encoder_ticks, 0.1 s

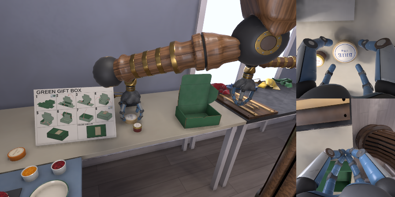R joints 71 74 -108 131 66 -87 -66, 481 -284 141, 0 0 -100, -62 78 0, 6, tips 0 -13 179, 13 0 179, 0 13 179, -13 0 179. L joints 60 74 -106 87 75 -74 -113, 686 423 49, 0 0 -100, 80 59 -1, 113, tips 0 66 179, 67 0 179, 0 -67 179, -67 0 179. Torso joints 397. Base. Camera -239 662 632, 84 -32 -44, -34 -94 4
2860,2892,820,3539,2800,1056,1300,6,0,-13,179,13,0,179,0,13,179,-13,0,179,2735,2891,841,3037,2896,1210,767,113,0,66,179,67,0,179,0,-67,179,-67,0,179,397,0,0,2048

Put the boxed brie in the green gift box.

2860,2892,820,3540,2800,1055,1300,4,0,-12,179,12,1,179,0,11,178,-12,0,179,2732,2880,829,3022,2881,1225,770,105,0,61,179,62,0,179,0,-62,179,-62,0,179,397,0,0,2048
